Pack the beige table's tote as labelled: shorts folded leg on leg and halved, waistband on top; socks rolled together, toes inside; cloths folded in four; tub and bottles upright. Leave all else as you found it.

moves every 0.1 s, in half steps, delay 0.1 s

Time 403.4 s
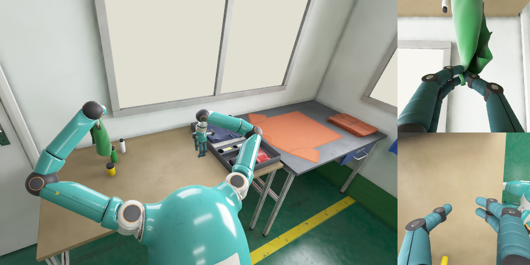C533 R517687490500600500539500408044t500469645i512530647m488530646e589652492 L389627477463547580409500458000t500505646i512492646m488493647e381646380

B498466513
B498467512
B498469512
B498471511
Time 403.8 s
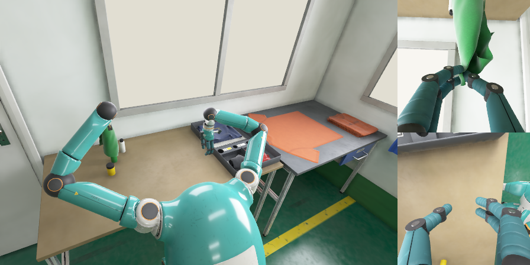C533 R527687496500600500542500409044t500469645i512530647m488530646e599652500 L399627477460547579411500455000t500505646i512492646m488493647e395646380

B499473510
B499476509
B499479509
B499481508
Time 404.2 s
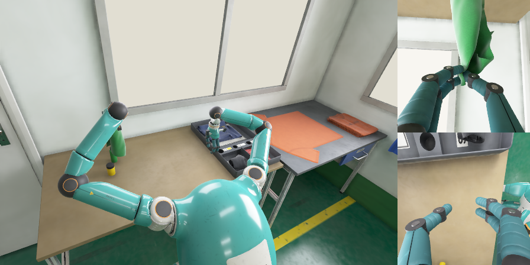C533 R534687500500600499545499411044t500469645i512530647m488530646e605652507 L407627478458547577412500452000t500505646i512492646m488493647e405646381

B499484506
B499487504
B499490504
B500494503
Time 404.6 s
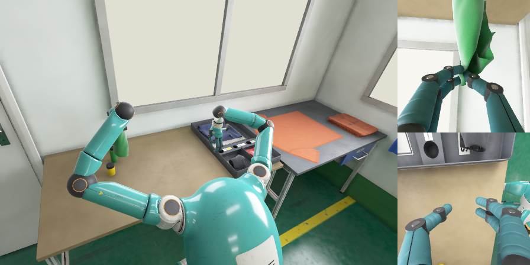C533 R538687503500600500547500412044t500469645i512530647m488530646e609652510 L411627478456547576413500450000t500505646i512492646m488493647e411646381

B500497501
hold
hold
hold
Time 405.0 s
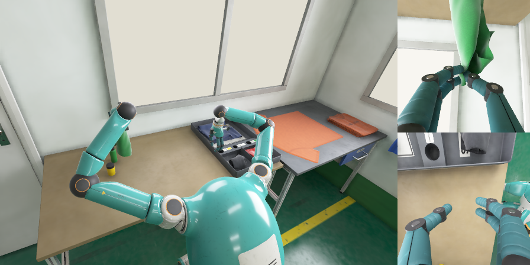C533 R539687503500600500547500412044t500469645i512530647m488530646e609652511 L412627478456547576413500450000t500505646i512492646m488493647e411646381

hold
hold
hold
hold
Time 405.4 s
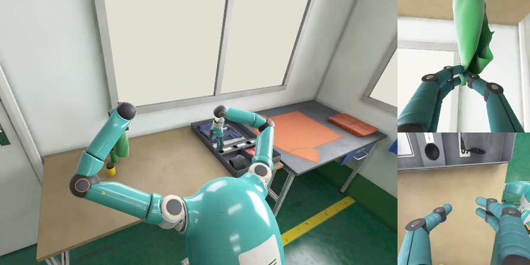C533 R539687503500600500547500412044t500469645i512530647m488530646e609652511 L412627478456547576413500450000t500505646i512492646m488493647e411646381

hold
hold
hold
R496498501499504506500 L506500505
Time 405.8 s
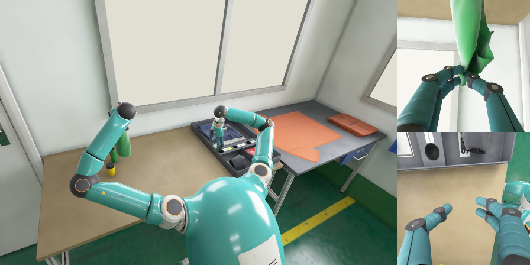C533 R539687503500600500547500412044t500469645i512530647m488530646e609652511 L412627478456547576413500450000t500505646i512492646m488493647e411646381

R488498501500508510500t500501500i500499500m500499500 L512500513500502500500
R481496504499512516500 L520500520
R476494505498516521500 L523502525500502500500
R476494505499518523500 L524502527500504500500
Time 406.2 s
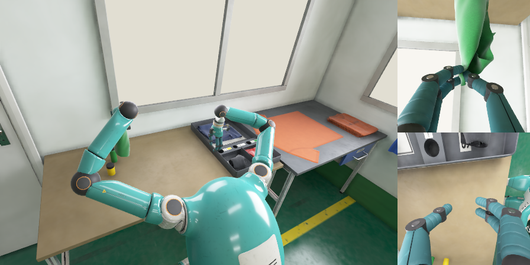C533 R534686504488599499539504408042t500470645i512529647m488529646e611653510 L416627482457547577413500451000t500505646i512492646m488493647e412645386

R476496505499518523500 L526502528500504500500
R474496504498518524500 L526500528500504500500
R474494504498518524500 L526500528500504500500
R475494503499518523500t500504499i500497499m500497499 L526500528
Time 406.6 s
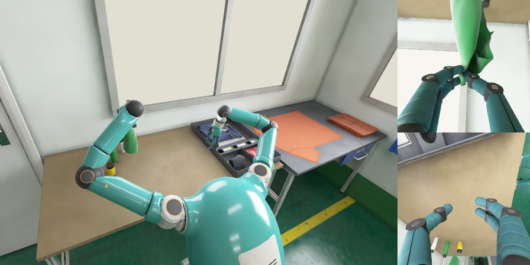C533 R528685505471596502524509403042t500470645i512529647m488529646e615654509 L422628488459548578411500454000t500505646i512492646m488493647e413644392

R475496503499518523500t500501500i500499500m500500501 L524502527501504502500
R474496504498518524500t500503500i500497500m500498500 L524502527
R474494504498518524500t500499500i500501500m500501500 L527502527502504499500
R475494503499518523500i500499500m500499500 L527500527e511488522
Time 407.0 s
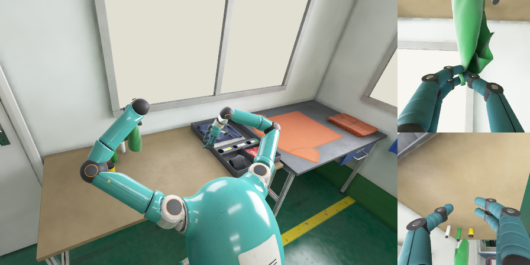C533 R522684506455589506509511401038t500472645i512527646m488528647e619655508 L428628494461547579410500456000t500505646i512492646m488493647e415643398

R475496503499516523500t500500501 L524500527500504500500
R475496503499516523500m500499500 L524500527
R475496503499518523500t500499500i500501500 L526504528500504500500
R474496504498518524500t500501500i500499500m500499500 L526502528
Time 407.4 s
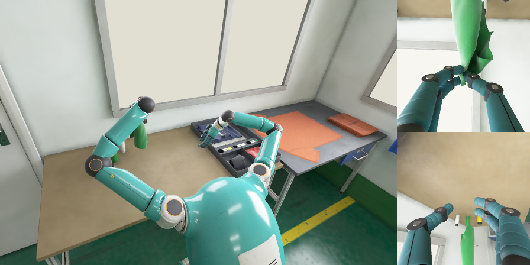C533 R517683507443582512496511401038t500472646i512527646m488527647e622656507 L433628500463547580409500458000t500505646i512492646m488493647e417641403

R474496504498518524500t500502499i500500501e506500495 L524500527500504500500
R474496504499518523500t500501500i500499500m500499500e505498496 L524500527
R472496503499518523500i500500501 L524502527500504500500
R474496502499518523500t500501500i500499500m500499500 L526502528
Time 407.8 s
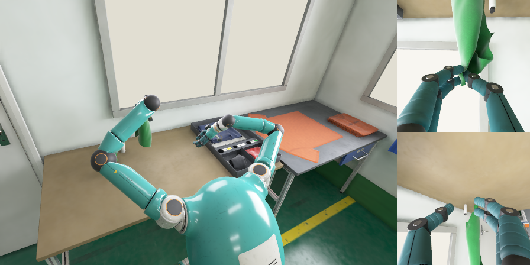C533 R511682508432571520480508402037t500473645i512527647m488527646e622657507 L438628506465547581408500460000t500505646i512492646m488493647e420640409

R475496503499518523500t500501500 L527502527501504502500
R474498504499518523500t500504499i500496499m500497500 L527500527
R475498503498516521500t500501500i500499500m500499500 L523500525502504499500
R481496501497512517500 L517500520
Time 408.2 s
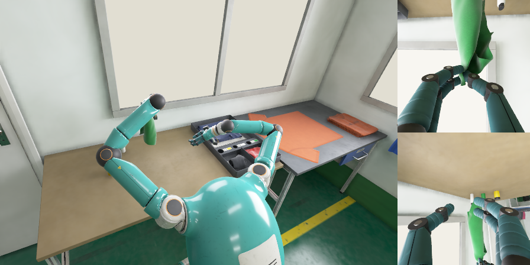C533 R504681509424558529466503406033t500475645i512525647m488525646e621659508 L444629512467547582407500463000t500505646i512492646m488493647e423640415

R488498501498508511500 L511502512
R494500499t500499500 L506500505
L501500502
hold
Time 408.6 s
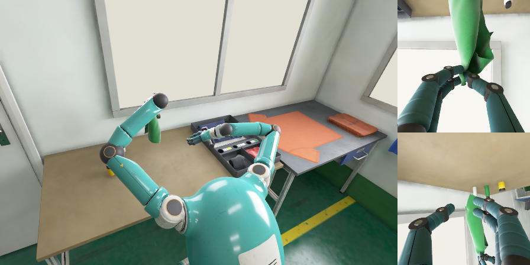C533 R502680510422553532461500408034t500474645i512525647m488525646e620659509 L446629514468547582407500463000t500505646i512492646m488493647e424640417

hold
hold
hold
hold
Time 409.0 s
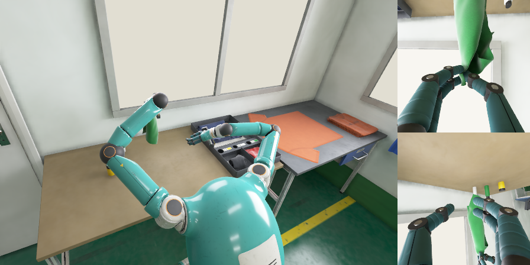C533 R502680510422553532462500408034t500474645i512525647m488525646e620659509 L446629514468547582407500464000t500505646i512492646m488493647e424640417

hold
hold
hold
hold
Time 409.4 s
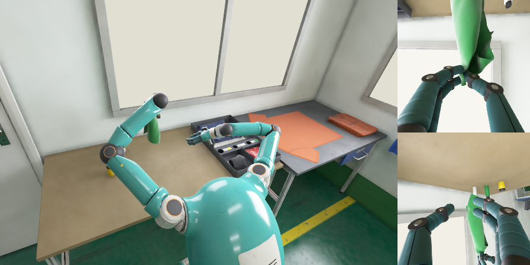C533 R502680510422553532462500408034t500474645i512525647m488525646e620659509 L446629514468547582407500464000t500505646i512492646m488493647e424640417

hold
hold
hold
hold
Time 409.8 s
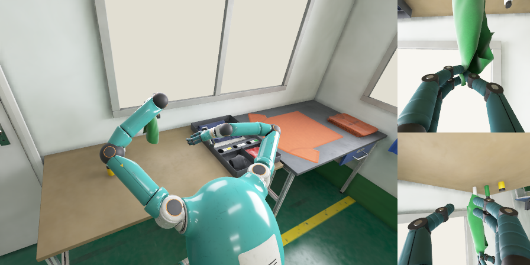C533 R502680510422553532462500408034t500474645i512525647m488525646e620659509 L446629514468547582407500464000t500505646i512492646m488493647e424640417

hold
hold
hold
hold
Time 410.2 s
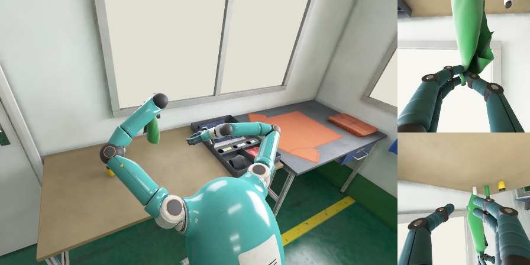C533 R502680510422553532462500408034t500474645i512525647m488525646e620659509 L446629514468547582407500464000t500505646i512492646m488493647e424640417

hold
hold
hold
hold
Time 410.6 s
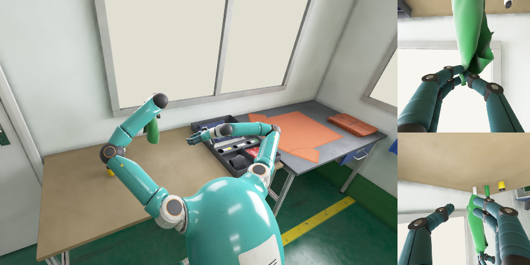C533 R502680510422553532462500408034t500474645i512525647m488525646e620659509 L446629514468547582407500464000t500505646i512492646m488493647e424640417

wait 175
R496500501500496500500 L500500497500504500500
R493502500500492500500 L502498493500510500500
R487506499500486500500 L503498490500516500500
R484508499502482499500 L503498490500520500500
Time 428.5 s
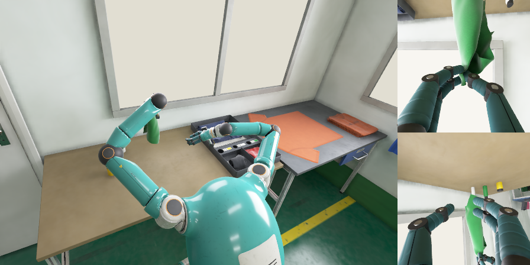C533 R501681510420553528467500405034t500474645i512525647m488525646e620660509 L447628513474547584405500470000t500505646i512492646m488493647e422641414

R483508500502480499500 L503498490500522500500
R484506502500480500500 L505498489500522500500
R484506502499480498500 L505498489500522500500
R483508500499480498500 L505498489500522500500e488504477
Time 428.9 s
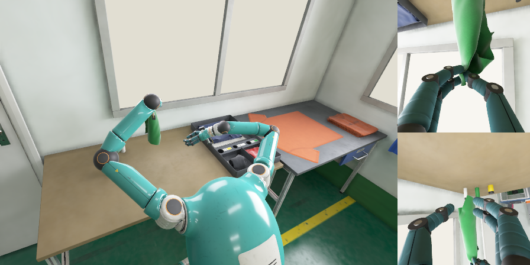C533 R496682510417554514484501401034t500474645i512525647m488525646e618662510 L448628510490547588401500489000t500505646i512492646m488493647e419644410

R483508500500480500500 L503498488500522500500e489504478
R484506499500482500500 L503498488500522500500
R484506499500482500500 L503498490499522498500
R483506500502480499500 L504498492500522500500
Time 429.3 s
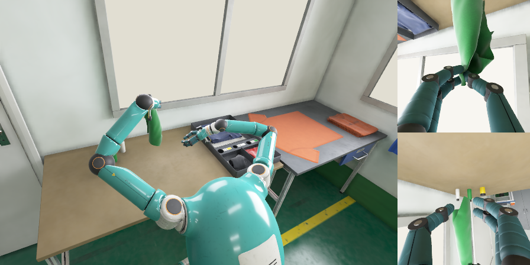C533 R493684509416555503497501400034t500474645i512525647m488525646e616664512 L449628508503547588400500503000t500505646i512492646m488493647e416646406

R483506500500480497500e481506509 L503498490500522500500
R483506500499480498500 L502498489500522500500
R483508500500480500500 L505498489500522500500
R483508500500480500500 L506500491500522500500
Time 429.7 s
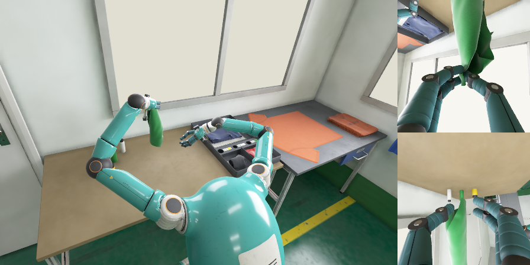C533 R489686509418556490512501401034t500474645i512525647m488525646e611667514 L451627506518547586402500520000t500505646i512492646m488493647e414648404

R483506500500480500500 L503498490500522500500
R483506500502482499500 L503498490500522500500
R483508500500482497500 L505498489500522500500
R483506500499480498500 L505498489500522500500
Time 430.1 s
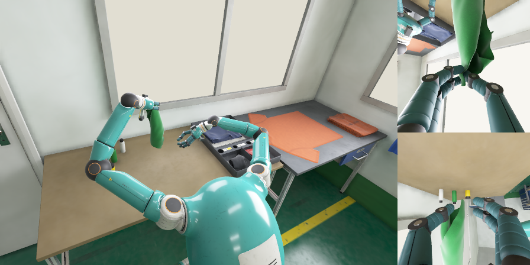C533 R485687509421557476529500404034t500474645i512525647m488525646e605671516 L452627503534547582408500538000t500505646i512492646m488493647e413650404

R483508500500480500500 L504498492499522498500
R483508500500482500500 L504498492499520498500
R487504499500486500500 L502500493500516500500
R492502499502492499500 L502500496500510500500
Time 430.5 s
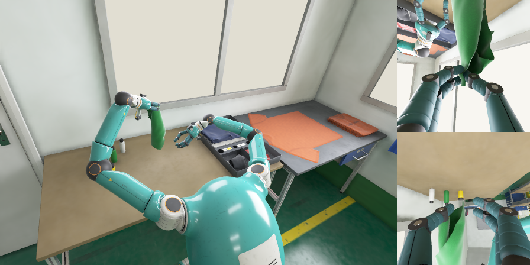C533 R482689508425557467540500408034t500474645i512525647m488525646e598675518 L453626501544547577413500550000t500505646i512492646m488493647e413652406

L503500498500504500500
hold
R500500500500500500500
hold
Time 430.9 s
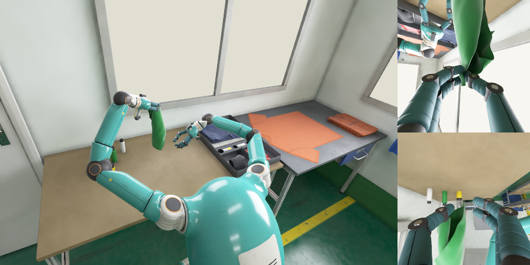C533 R482689508425557467541501409034t500474645i512525647m488525646e597675518 L453626501545547576414500551000t500505646i512492646m488493647e413652406

hold
hold
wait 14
R492502499500498500500t500501500i500499500e493494500
R485506496t500499500
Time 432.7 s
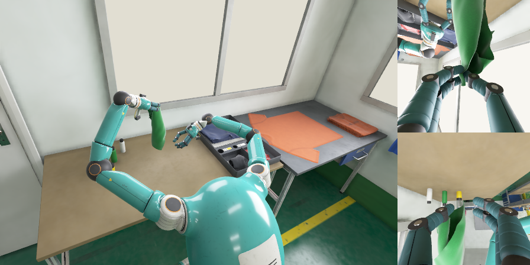C533 R481689508425557466542501409034t500474645i512525647m488525646e596674518 L453626501545547576414500551000t500505646i512492646m488493647e413652406

R475508493500498500500t500503499i500496499m500497499
R469508491500496500500t500502500i500498500m500498500
R466508488500496500500t500504499i500497499m500497499
R467506489499496498500t500502501i500499500m500499501
